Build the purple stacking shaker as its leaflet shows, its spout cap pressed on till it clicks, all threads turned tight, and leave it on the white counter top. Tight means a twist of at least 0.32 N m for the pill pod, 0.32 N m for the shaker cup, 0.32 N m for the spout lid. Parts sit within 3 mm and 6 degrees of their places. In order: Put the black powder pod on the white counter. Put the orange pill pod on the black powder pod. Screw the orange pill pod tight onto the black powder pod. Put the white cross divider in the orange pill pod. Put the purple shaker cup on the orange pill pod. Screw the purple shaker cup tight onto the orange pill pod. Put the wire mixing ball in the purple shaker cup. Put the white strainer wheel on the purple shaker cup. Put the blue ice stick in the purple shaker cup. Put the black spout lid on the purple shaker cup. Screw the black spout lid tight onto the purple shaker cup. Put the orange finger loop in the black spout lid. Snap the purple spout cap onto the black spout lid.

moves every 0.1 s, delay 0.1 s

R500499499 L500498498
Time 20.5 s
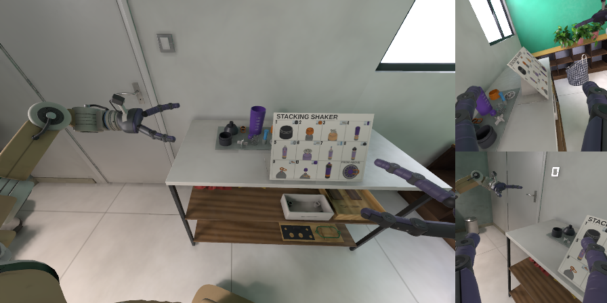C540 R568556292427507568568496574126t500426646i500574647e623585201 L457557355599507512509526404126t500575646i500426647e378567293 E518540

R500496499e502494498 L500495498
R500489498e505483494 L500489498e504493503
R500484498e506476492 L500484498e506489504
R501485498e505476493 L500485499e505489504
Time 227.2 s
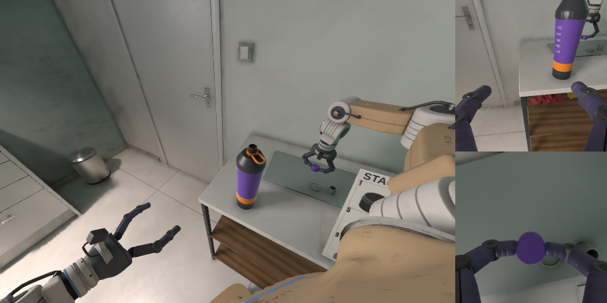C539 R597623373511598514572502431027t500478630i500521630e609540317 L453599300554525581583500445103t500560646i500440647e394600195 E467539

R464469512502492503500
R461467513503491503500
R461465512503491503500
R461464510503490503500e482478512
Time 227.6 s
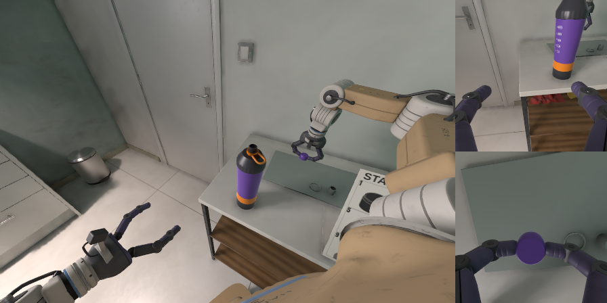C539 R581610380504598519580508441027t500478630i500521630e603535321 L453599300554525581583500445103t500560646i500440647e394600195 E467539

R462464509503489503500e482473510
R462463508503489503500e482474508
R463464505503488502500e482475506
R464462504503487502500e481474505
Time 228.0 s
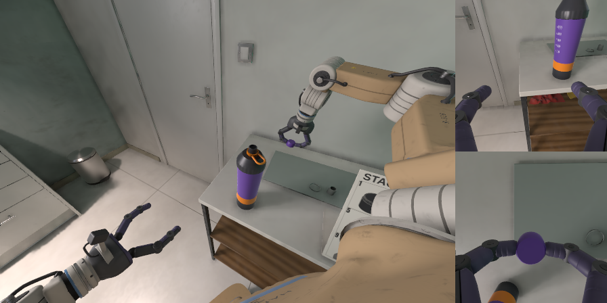C539 R564595384497597524589514456027t500478630i500521630e596524325 L453600300554525581583500445103t500560646i500440647e395600195 E467539

R465461501503487501500e482474502
R466462497503486501500e483476501
R468464492503485500500e485475498
R469465488503485499500e486475496
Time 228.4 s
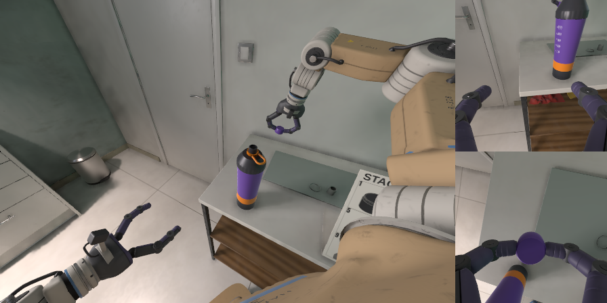C539 R549579383491596527596516477027t500478630i500521630e590513324 L453600300554525581583500445103t500560646i500440647e395600194 E467539

R471467483502484499500e487476494
R472469478501483498500e488476492
R474473472501482497500e489480492
R475477468501482496500e490480490
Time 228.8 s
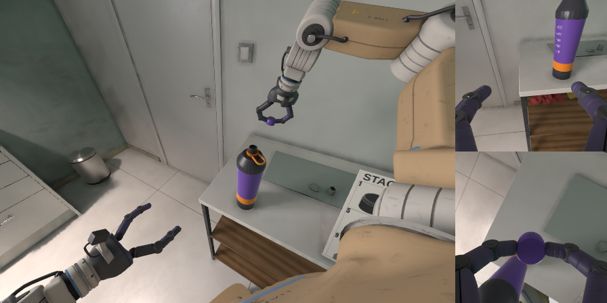C539 R537566375487595527599513503027t500478630i500521630e585503321 L453600300554525581583500445103t500560646i500440647e395600195 E467539

R477482464499483495500e490479489
R477486460498483495500e489481491
R478492458498484495500
R478496457497484495500
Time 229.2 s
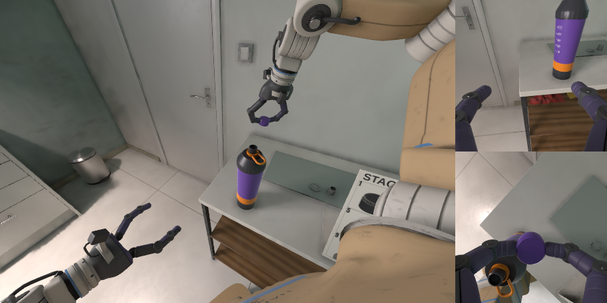C539 R526560358488597523596505528027t500478630i500521630e582495317 L453600300554525581583500445103t500560646i500440647e395600195 E467539

R480501459496486495500
R483506464496489495500
R488510473497492497500
R493511484498495499500
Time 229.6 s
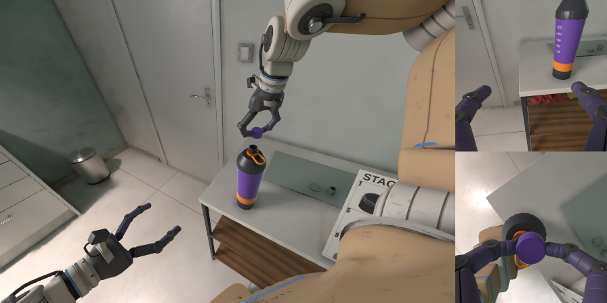C539 R519563344492598518590499544027t500478630i500521630e577492316 L453600300554525581583500445103t500560646i500440647e395600195 E467539

R497510492
R499507497
R500503499499500500500
hold
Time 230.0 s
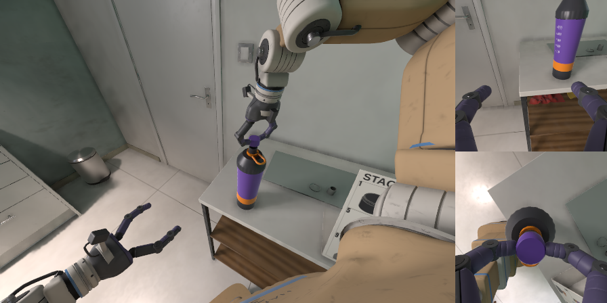C539 R518566342492598516589500546027t500478630i500521630e576494318 L453600300554525581583500445103t500560646i500440647e395600195 E467539

hold
R500501498
R500503498
R500505499501500500500
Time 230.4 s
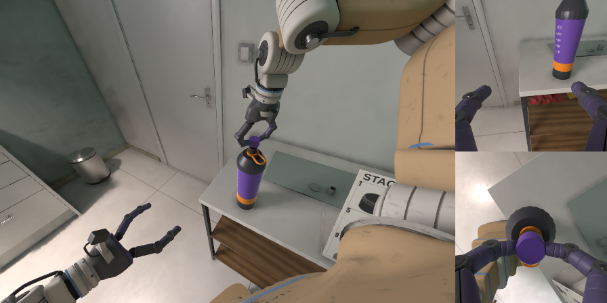C539 R518567342492598516589500546027t500478630i500521630e576494318 L453600300554525581583500445103t500560646i500440647e395600195 E467539

R501506499
R501507498
R500507498
R500506499
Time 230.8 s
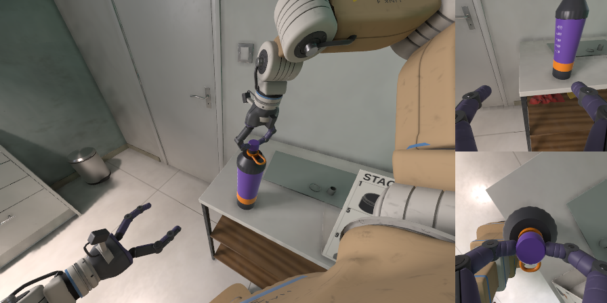C539 R518571342492598517589499546027t500478630i500521630e576496320 L453600300554525581583500445103t500560646i500440647e395600195 E467539

R500505499
R500504499
R501504498
R501504498
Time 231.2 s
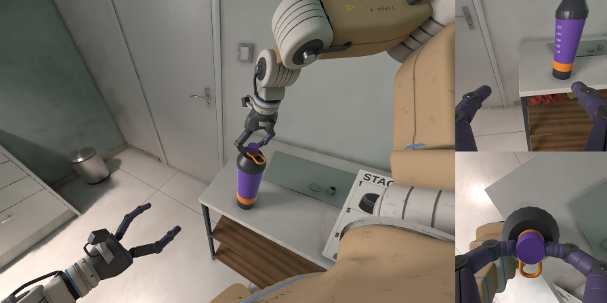C539 R518573342492598517589499546027t500478629i500521630e576497320 L453600300554525581583500445103t500560646i500440647e395600195 E467539

R501505499
R501506499
R501506499
Rt500514493i500479490
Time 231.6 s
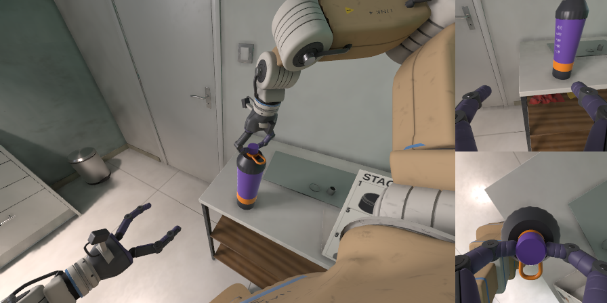C539 R518574342492598517589500546027t500478629i500522629e576497321 L453600301554524581583500445103t500560646i500440647e395600195 E467539

hold
hold
hold
hold
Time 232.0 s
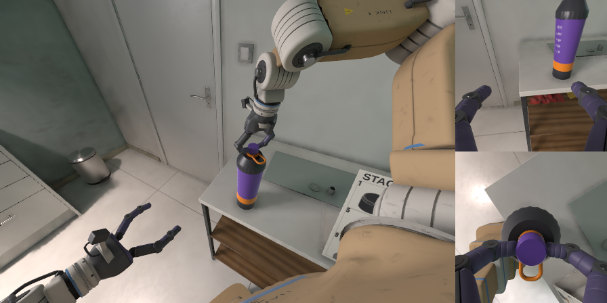C539 R518574342492598517589499546026t500478628i500522629e576497321 L453600301554524581583500445103t500560646i500440647e395600195 E467539

hold
R501502499
R501500499e498498498
R501498499e499497497
R501495499
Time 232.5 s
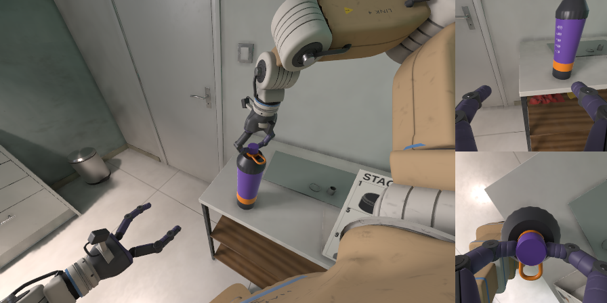C539 R518573342492598517589499546026t500478628i500522629e576496320 L453599300554525581583500445103t500560646i500440647e395600195 E467539

R501493499
R500493499
hold
R500496498
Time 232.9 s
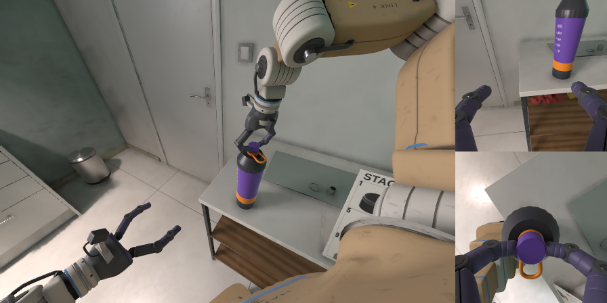C539 R518572342492598516589499546027t500478629i500522630e576495319 L453599300554525581583500445103t500560646i500440647e395600195 E467539

hold
hold
hold
hold
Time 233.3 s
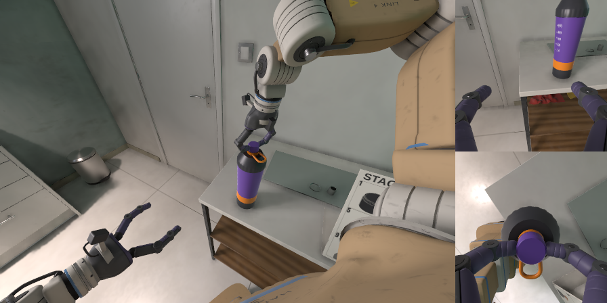C539 R518572342492598517589499546027t500478629i500522630e576495319 L453599300554525581583500445103t500560646i500440647e395600195 E467539

hold
hold
R500498498
R500499498
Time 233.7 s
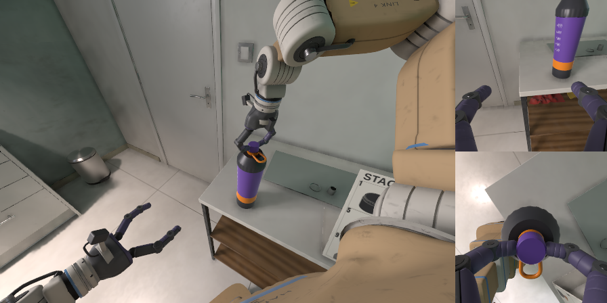C539 R518572342492598517589499546027t500478629i500522630e576495319 L453599300554525581583500445103t500560646i500440647e395600195 E467539

R500500499
R500501499
R500501498
hold
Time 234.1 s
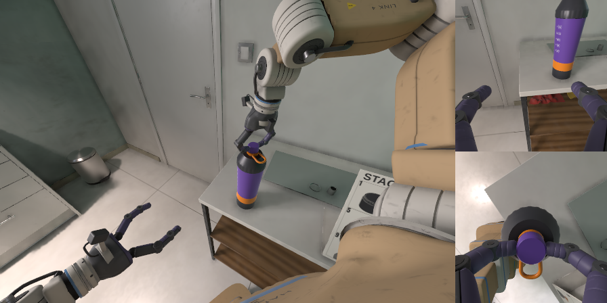C539 R518573342492598517589499546027t500478629i500522630e576496320 L453599300554525581583500445103t500560646i500440647e395600195 E467539

R501499498
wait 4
Rt500507497i500488495
Rt500500501i500499500
Rt500498500i500502500
Rt500496500i500504500
Rt500491500i500509500
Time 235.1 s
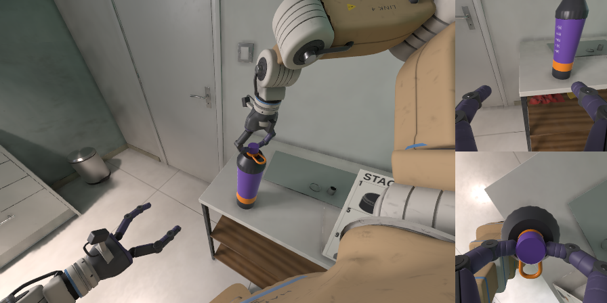C539 R518573342492598517589499546031t500476630i500523630e576496320 L453599300554525581583500445103t500560646i500440647e395600195 E467539

Rt500491500
Rt500495501i500505500
Rt500499500
Rt500501500
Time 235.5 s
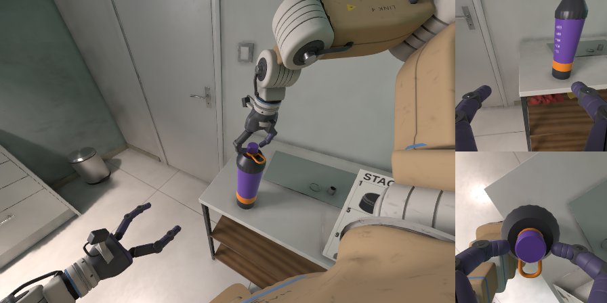C539 R518573342492598517589499546046t500468630i500531631e576496320 L453599300554525581583500445103t500560646i500440647e395600195 E467539

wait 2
R500497499
R500494499
R500488499
R500482498
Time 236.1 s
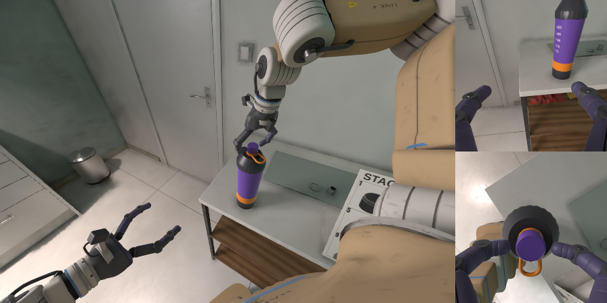C539 R518570342492598517589499546046t500468630i500531631e576495319 L453599300554525581583500445103t500560646i500440647e395600195 E467539

R496478496
R491476494
R484477490e483480487
R477480487e477479485
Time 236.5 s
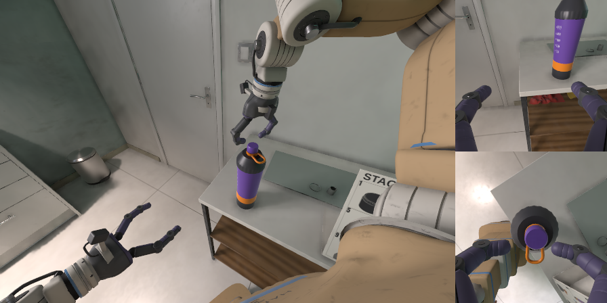C539 R514561339492598517589500546046t500468630i500531631e572489314 L453600300554525581583500445103t500560646i500440647e395600195 E467539

R472484485e473485490
R469487483e471489492
R471490484
R476491486
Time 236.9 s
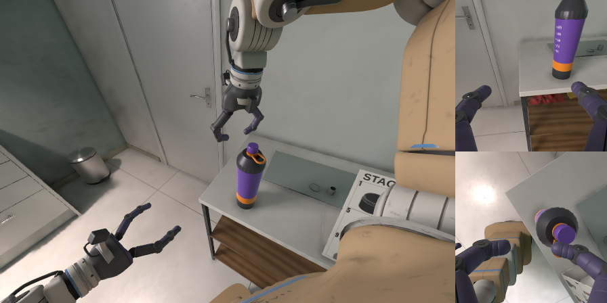C539 R502556333493598517589499546046t500468630i500531631e561483310 L453600300554524581583500445103t500560646i500440647e395600195 E467539

R483493489
R491495493
R496497497
hold
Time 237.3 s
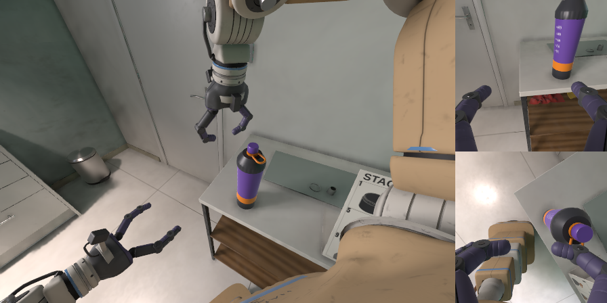C539 R496554330492598517589499546046t500468630i500531631e556482309 L453600300554524581583500445103t500560646i500440647e395600195 E467539

hold
hold
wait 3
R502499499
hold
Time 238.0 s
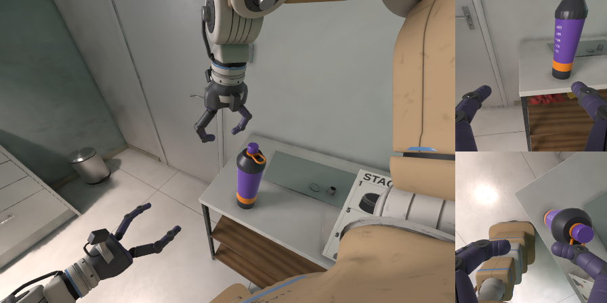C539 R496554330492598517589499546046t500468630i500531631e556482309 L453600300554524581583500445103t500560646i500440647e395600195 E467539

hold
hold
hold
hold
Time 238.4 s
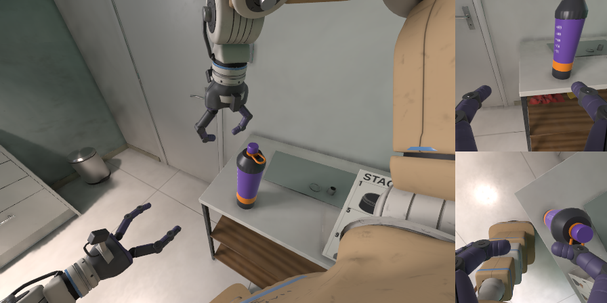C539 R496554330492598517589499546046t500468630i500531631e557482309 L453600300554524581583500445103t500560646i500440647e395600195 E467539

hold
hold
hold
hold
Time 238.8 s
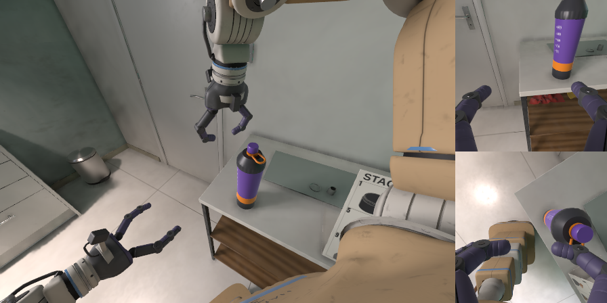C539 R496554330492598517589499546046t500468630i500531631e556482309 L453600300554524581583500445103t500560646i500440647e395600195 E467539

done
